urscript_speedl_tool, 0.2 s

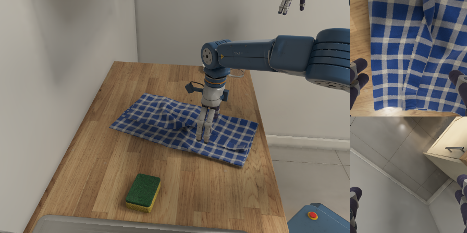R 535 420 1381, -3 100 -7, -79 -7 -61, 126, tips 0 -75 146, 12 74 147, -12 74 147. L 118 579 732, -1 100 -3, 38 3 92, 113, tips 0 65 146, 12 -64 147, -12 -64 147. Camera 646, 1 60 80, 100 -2 0

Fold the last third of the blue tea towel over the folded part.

speedl(in_tool([0.000, 0.000, 0.000, 0.00, 0.00, 0.00]), a=5) # right
rq_move(0) # right
set_thumb([0.000, 0.000, 0.000]) # right
set_index([0.000, 0.000, 0.000]) # right
set_middle([0.000, 0.000, 0.000]) # right
speedl(in_tool([0.022, 0.009, 0.000, -0.02, -0.02, 0.06]), a=5) # left
rq_move(67) # left
set_thumb([0.000, -0.020, 0.001]) # left
set_index([0.000, 0.033, 0.001]) # left
set_middle([0.000, 0.031, 0.001]) # left
